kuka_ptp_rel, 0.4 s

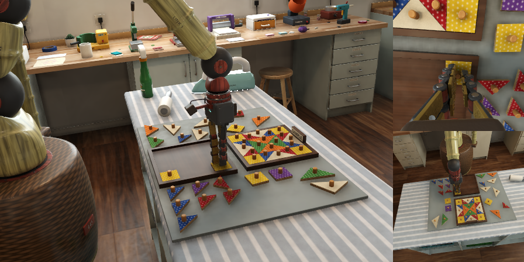R joints -21 18 32 94 -1 36 -9, 543 193 47, 0 -1 -100, 51 -86 1, 9. Torso joints 243. Base. Camera 684 -797 597, -19 89 -42, 98 17 -7

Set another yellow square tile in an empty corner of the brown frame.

PTP_REL {A1 -0.01, A2 -0.04, A3 0.00, A4 0.05, A5 -0.01, A6 -0.02, A7 0.02}
GRIP(24.2)
